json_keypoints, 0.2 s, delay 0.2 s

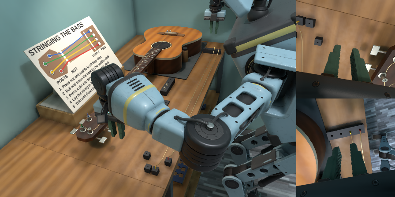R 358 -469 136, 0 -4 -100, -100 0 0, 18. L 471 478 133, 1 0 -100, 100 0 1, 20. Base. Camera 114 939 676, 37 -72 -59, -91 -40 -8
{"right": {"points": [357.9, -464.4, 255.5, 376.6, -468.7, 135.5, 338.8, -468.8, 135.6]}, "left": {"points": [469.6, 477.2, 252.7, 491.0, 477.7, 132.9, 451.4, 477.7, 132.4]}, "base": [0.0, 0.0, 0.000]}

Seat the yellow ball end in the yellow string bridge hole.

{"right": {"points": [346.1, -463.5, 192.0, 363.9, -468.9, 72.0, 326.2, -469.0, 72.3]}, "left": {"points": [386.6, 480.6, 219.0, 407.1, 481.0, 99.1, 367.5, 481.0, 98.8]}}
